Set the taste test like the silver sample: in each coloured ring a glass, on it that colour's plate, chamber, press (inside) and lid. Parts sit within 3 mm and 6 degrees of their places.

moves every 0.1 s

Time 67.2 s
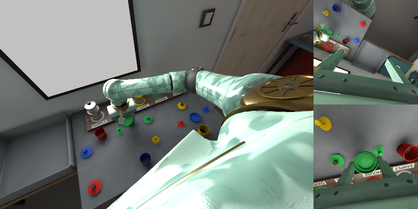C553 R467639334499600500411499455059e538579339 L417545274501600499425500434110e394491205 E459552

R529491544
R530490545
R529490545
R529491545
R529493545
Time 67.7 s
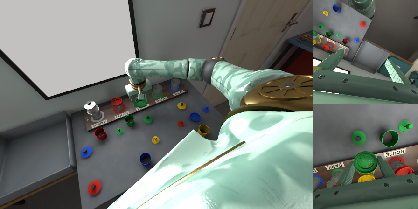C553 R483634359500600499411499455059e553572343 L417545274501600499425500434110e394491205 E459552

R529494545
R530497546
R529499545
R528501543
R526501541
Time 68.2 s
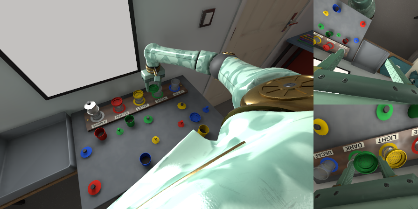C553 R499634383500600499411499455059e559568344 L417545274501600499425500434110e394491205 E459552

R520501531
R513501519
R506500508
hold
hold
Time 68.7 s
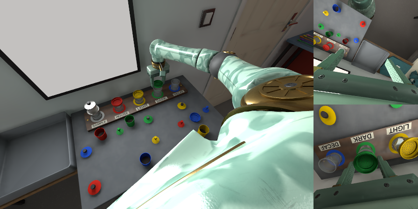C553 R504634391500600500411500455059e559568345 L417545274501600499425500434110e394491205 E459552

hold
hold
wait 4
R499505499
R499511500
R500514500
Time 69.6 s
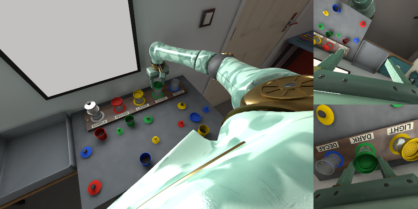C553 R504637391500600499411499455059e558569344 L417545274501600499425500434110e394491205 E459552

R500513500
R500508500
R500504499
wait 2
R500500500
hold
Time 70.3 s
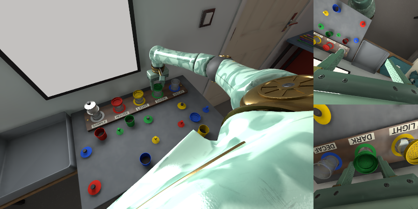C553 R504641391500600500411500455059e557570344 L417545274501600499425500434110e394491205 E459552

hold
R500500500500500500513
hold
hold
hold
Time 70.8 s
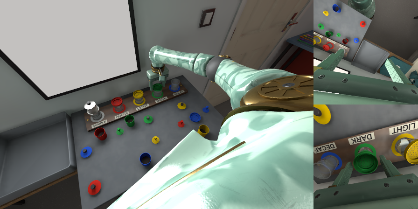C553 R504641391500600500411500455072e556571344 L417545274501600499425500434110e394491205 E459552

R501498499
R501491499
R502484498
R510482492
R520485485500500500504
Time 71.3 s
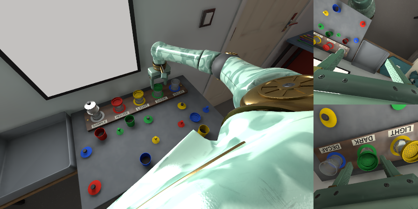C553 R507635388500600500411500455072e561568344 L417545274501600499425500434110e394491205 E459552

R530492475500500500500
R539499468
R543504465
R543506465
R542508466
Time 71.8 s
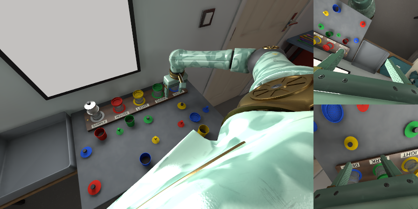C553 R527635371500600501411500455076e585560338 L417545274501600499425500434110e394491205 E459552

R542511466
R542513466
R541514466500500500500
R539516468
R536516471
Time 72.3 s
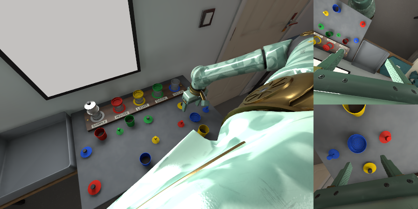C553 R549643353500600501410500455076e601544329 L417545274501600499425500434110e394491205 E459552

R527512478
R517508486
R508504493
hold
hold
hold
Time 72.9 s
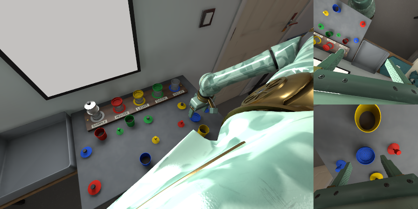C553 R556646348500600500410500456076e603540327 L417545274501600499425500434110e394491205 E459552

R500508500
R500517500
R501522500
R501522500
R500516499
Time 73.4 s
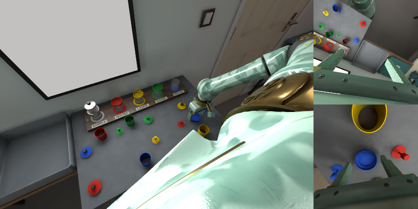C553 R556655348500600500410500456076e601546328 L417545274501600499425500434110e394491205 E459552

R500508500
hold
hold
R500500500500500500477
hold
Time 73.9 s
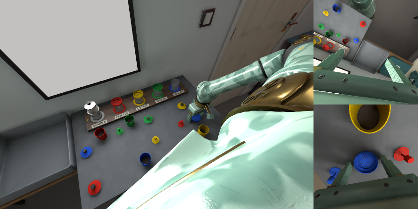C553 R556657348500600500410500456074e601548329 L417545274501600499425500434110e394491205 E459552

hold
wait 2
R500499499500499500492
hold
hold
R500500500
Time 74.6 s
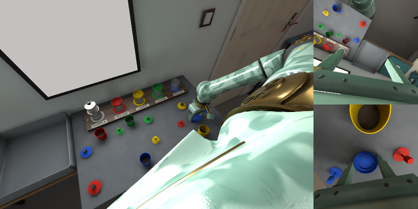C553 R556657348500600500411500455058e601548329 L417545274501600499425500434110e394491205 E459552

R500499501
R499492503
R497484507
R491477520
R485474534500501500500
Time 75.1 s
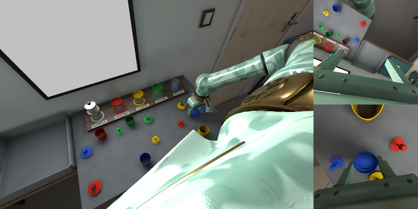C553 R553650355500600500411500455058e601546329 L417545274501600499425500434110e394491206 E459552

R481475542
R480478546
R480480548
R479482548
R479483549501500499500
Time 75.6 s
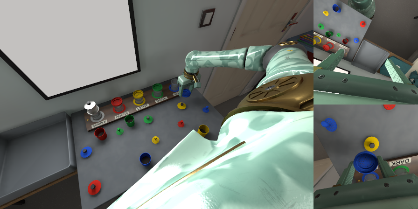C553 R542639380500600499411499455058e593555334 L417545274501600499425500434110e394491205 E459552

R479485549
R479489549
R480493545
R485495534
R491497522
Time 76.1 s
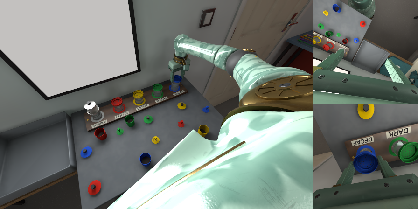C553 R532634403500600499411500455058e572564342 L417545274501600499425500434110e394491205 E459552

R497499511
R500500503
hold
hold
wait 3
R501499500
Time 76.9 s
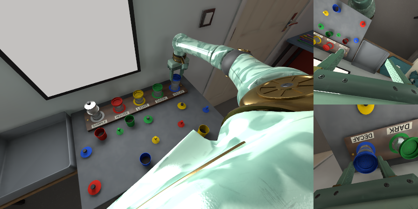C553 R532634405500600501411501455058e568565344 L417545274501600499425500434110e394491205 E459552

hold
hold
R500500500
hold
R500503500
R500508499
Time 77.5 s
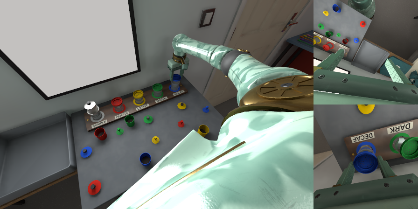C553 R532635405500600500411501455058e568565344 L417545274501600499425500434110e394491205 E459552

R500512499
R500514500
R500512500
R500507499
R500502499
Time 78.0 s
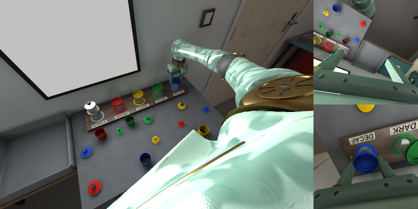C553 R532641405500600500411501455058e566568343 L417545274501600499425500434110e394491205 E459552

R500500500
hold
hold
R500500500500500500514
hold
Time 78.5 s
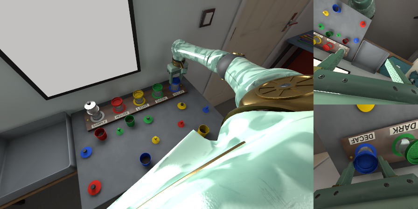C553 R532641405500600500411500455072e565568343 L417545274501600499425500434110e394491205 E459552

hold
hold
R501498499
R501492499
R501486498
R503482490
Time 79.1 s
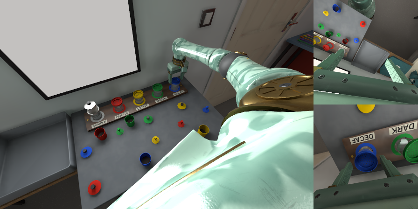C553 R532638404501600501411501455072e567567343 L417545274501600499425500434110e394491205 E459552

R507482480499500500495
R513487468e539481490
R516493458
R517497451
R517499450
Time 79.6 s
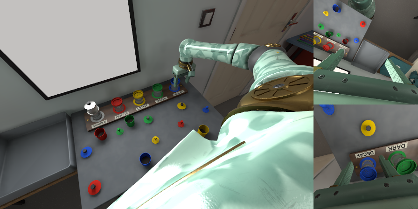C553 R538632387501600501411501455067e587557337 L417545274501600499425500434110e394491205 E459552

R518501450
R518503451
R518504451
R518505451
R517507451
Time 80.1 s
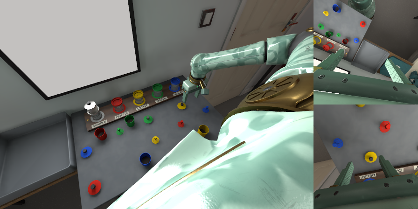C553 R548634360501600500411501455067e601541329 L417545274501600499425500434110e394491205 E459552

R517509450
R518510452
R518511453
R516512455
R514512458
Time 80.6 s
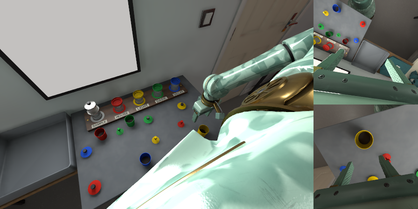C553 R557639334500600500410500455067e605531325 L417545274501600499425500434110e394491205 E459552

R511510469
R507506481
R503503491
hold
hold
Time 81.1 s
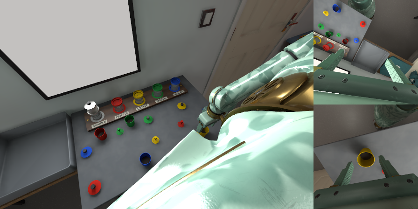C553 R560642324500600500410500456067e605531324 L417545274501600499425500434110e394491205 E459552

hold
R500506500
R500513500
R501516500
R500515500
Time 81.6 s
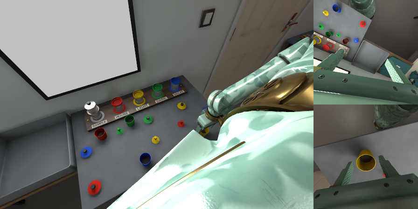C553 R561648324501600499410500456067e605535325 L417545274501600499425500434110e394491205 E459552

R500511500
R500506500
hold
hold
R500499500500500500474
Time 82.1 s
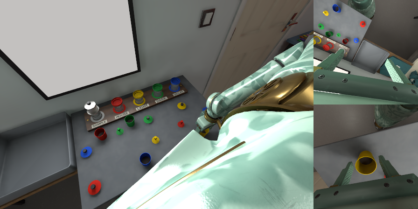C553 R560650325501600500410500455067e604538326 L417545274501600499425500434110e394491205 E459552

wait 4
R500500499500500500492
hold
hold
R498492501
R493484504
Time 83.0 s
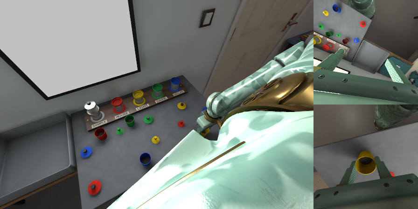C553 R560649325501600500410500455047e604537326 L417545274501600499425500434110e394491205 E459552

R480478512
R468475520
R459477525
R455481527
R454485528
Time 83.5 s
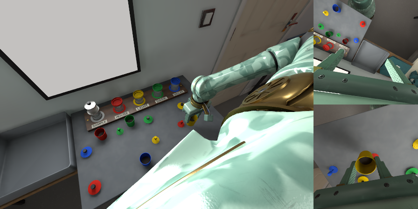C553 R543638336501600499411500455047e602542328 L417545274501600499425500434110e394491205 E459552

R454488528
R454489528501500501500e473532516
R453488529
R453489529
R454490528
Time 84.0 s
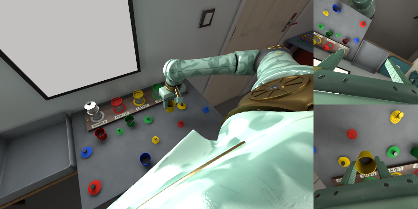C553 R517632352500600499411500455047e586560337 L417545274501600499425500434110e394491205 E459552

R453490528
R453491528
R454493528
R454494529
R454496528
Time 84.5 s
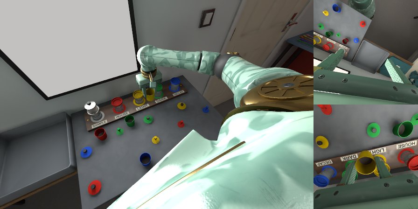C553 R491627368500600499411500455047e559568344 L417545274501600499425500434110e394491205 E459552

R457498526
R469500520501500501500
R480500513
R491500506
hold
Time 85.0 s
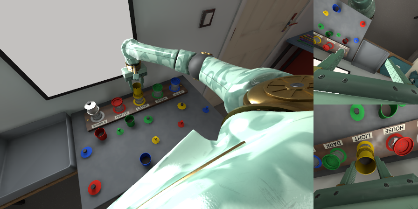C553 R476627377500600500411500455047e541569345 L417545274501600499425500434110e394491205 E459552

hold
hold
R501506500
R501512501
R501514500
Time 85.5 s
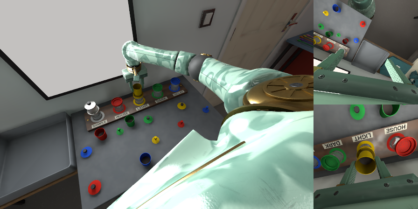C553 R476630377500600500411500455047e541570345 L417545274501600499425500434110e394491205 E459552

R501512500
R500509500
R500505499
R501502499
hold
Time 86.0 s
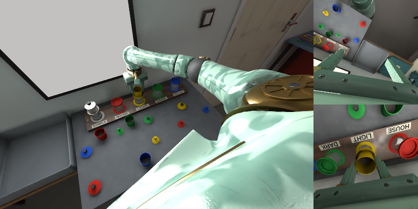C553 R476634377499600500411500455047e540572344 L417545274501600499425500434110e394491205 E459552

hold
hold
R500501500500500500514
hold
hold
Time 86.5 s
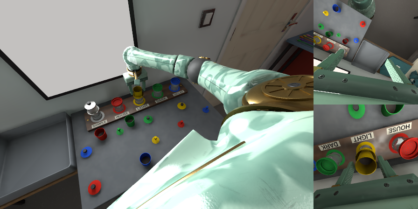C553 R476634377500600500411500455061e540572344 L417545274501600499425500434110e394491205 E459552

hold
R500495500
R500488500
R499482497
R495478492
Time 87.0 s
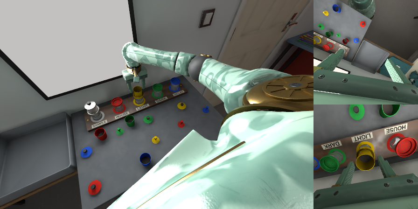C553 R475629376499600500411500455061e541570344 L417545274501600499425500434110e394491205 E459552

R487481482
R478490470
R472498463499500499506
R470503460
R469508459
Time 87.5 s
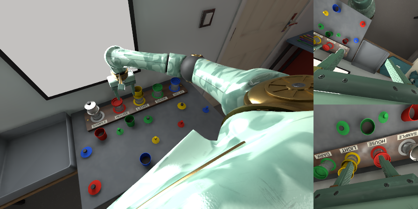C553 R462626359500600500411500455067e534570344 L417545274501600499425500434110e394491205 E459552

R470512459
R471515459
R471516460
R470515461
R471516461
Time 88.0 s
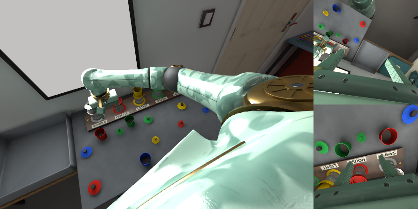C553 R445634337501600500411500455067e519575337 L417545274501600499425500434110e394491205 E459552

R472518462
R473518464
R478515470
R486511480
R492506489
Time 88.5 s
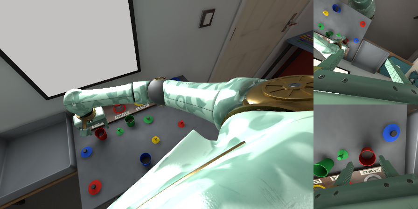C553 R434643321501600500411500455067e506579326 L417545274501600499425500434110e394491206 E459552

R497502495
R500500499
hold
hold
R501506501
R501513501
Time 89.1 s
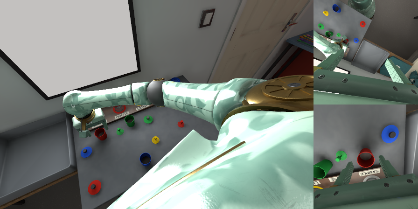C553 R433644321500600500411500455067e505580325 L417545274501600499425500434110e394491205 E459552

R500516500
R500515500
R500511500
R500506500
R500502500
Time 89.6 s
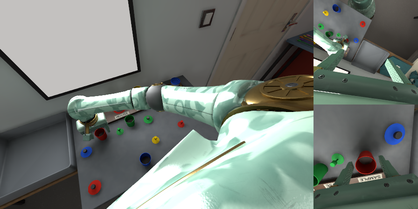C553 R433651321500600500411500455067e504582322 L417545274501600499425500434110e394491205 E459552

hold
hold
R501499500500500500475
hold
R500500500
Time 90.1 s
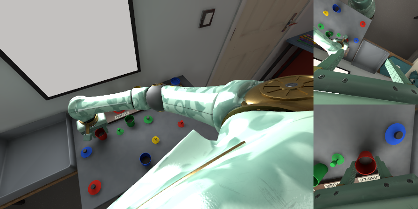C553 R433651321500600500411500455048e504582323 L417545274501600499425500434110e394491205 E459552

hold
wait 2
R501493502500500500490
R503484506
R507476518
R511471531
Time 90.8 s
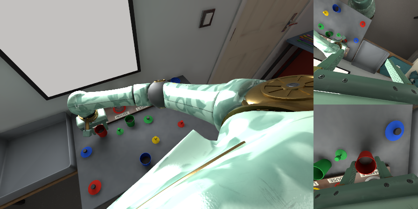C553 R435645325500600500411500455048e507580326 L417545274501600499425500434110e394491206 E459552

R513468539
R514469540
R515470542
R515473543
R516483544
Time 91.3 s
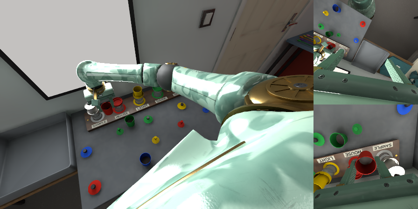C553 R442629348500600499411500455048e514571336 L417545274501600499425500434110e394491205 E459552

R516493544501500500500
R512498534
R508499522
R503499509
hold
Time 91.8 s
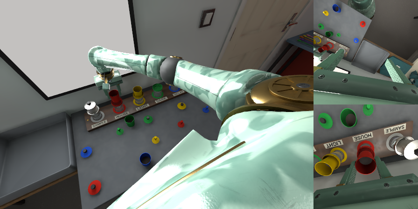C553 R448627363500600500411500455048e516568339 L417545274501600499425500434110e394491205 E459552

hold
R500500500
hold
R501500499
R501505499
R501511499
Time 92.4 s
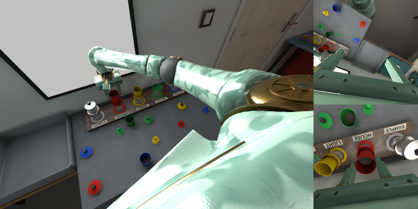C553 R448628363500600500411500455048e516569339 L417545274501600499425500434110e394491205 E459552

R500514499
R500513500
R500509500
R500505500
R500502500
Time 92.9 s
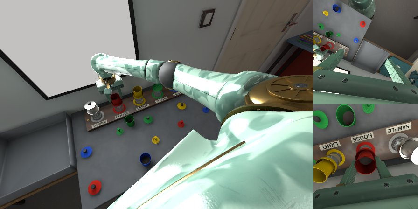C553 R448634363500600500411500455048e515571337 L417545274501600499425500434110e394491205 E459552

hold
hold
R500501499500500500513
hold
hold
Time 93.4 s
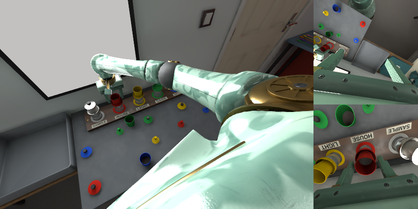C553 R448634363500600500411500455061e515571337 L417545274501600499425500434110e394491205 E459552

R501499500
R501498500
R500493500
R500486499
R504479495500501500500
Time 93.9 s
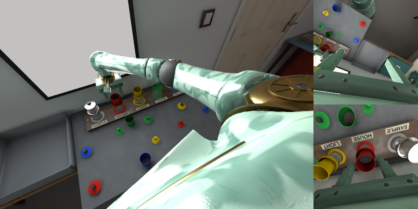C553 R448630363500600500411500455061e515570338 L417545274501600499425500434110e394491205 E459552

R509478490500503500500
R517487480500506500500
R524500471499508500506
R526516468499508500500
R525528469499507500500
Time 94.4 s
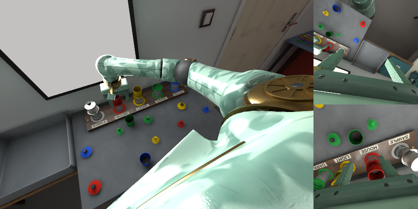C553 R458630350500600500406500466067e529572342 L417545274501600499425500434110e394491205 E459552

R523533471499507500500
R521531475500507500500
R515523481500505500500
R510515488
R505506495499501499500
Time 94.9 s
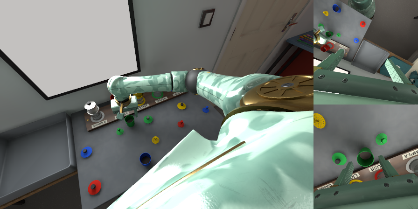C553 R467643340500600500403500474067e539580339 L417545274501600499425500434110e394491205 E459552

hold
R499500499500500500500
R500500500
hold
hold
hold
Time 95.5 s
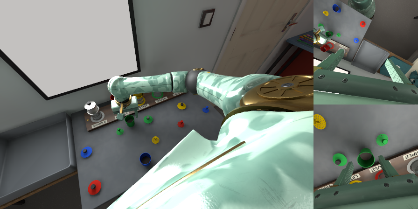C553 R467643340500600500403500475067e539580339 L417545274501600499425500434110e394491205 E459552

R500506500
R500513501
R500516500
R500515500
R500511500
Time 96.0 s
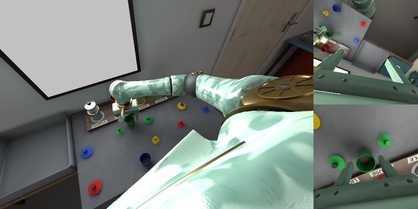C553 R467649340500600500403500475067e538583337 L417545274501600499425500434110e394491205 E459552

R500506500
hold
hold
R501500500500500500475
hold
